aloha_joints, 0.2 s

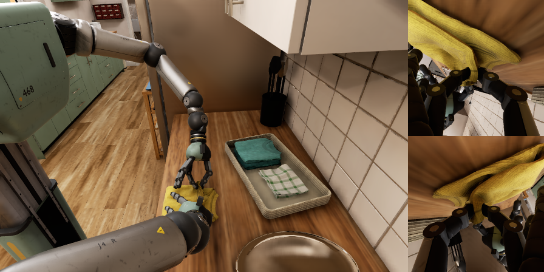R joints 66 50 -103 95 -27 19 -27, 490 -93 967, 1 75 -66, -94 23 25, 0, tips 0 -10 146, 23 87 141, 0 8 149, -23 84 143. L joints 66 40 -101 91 -28 16 -24, 499 19 963, -2 -75 -66, 94 21 -26, 0, tips 0 8 146, 23 -78 145, 0 -10 148, -23 -78 145. Torso joints 920. Base. Camera 524 -529 1524, 0 84 -55, 100 -3 -4
[1.150, 0.694, -1.769, 1.583, -0.496, 0.277, -0.416, 0.00, 0.000, 0.008, 0.146, 0.023, -0.078, 0.145, 0.000, -0.010, 0.148, -0.023, -0.078, 0.145, 1.158, 0.869, -1.796, 1.651, -0.475, 0.335, -0.475, 0.00, 0.000, -0.010, 0.146, 0.023, 0.087, 0.141, 0.000, 0.008, 0.149, -0.023, 0.084, 0.143, 0.920, 0.000, 0.000, 0.000]

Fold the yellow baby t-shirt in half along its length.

[1.151, 0.691, -1.769, 1.578, -0.500, 0.281, -0.412, 0.00, 0.000, -0.004, 0.140, 0.023, -0.078, 0.145, 0.000, 0.008, 0.140, -0.023, -0.078, 0.145, 1.159, 0.868, -1.796, 1.648, -0.478, 0.340, -0.472, 0.00, 0.000, 0.003, 0.140, 0.023, 0.087, 0.141, 0.000, -0.011, 0.140, -0.023, 0.089, 0.140, 0.920, 0.000, 0.000, 0.000]
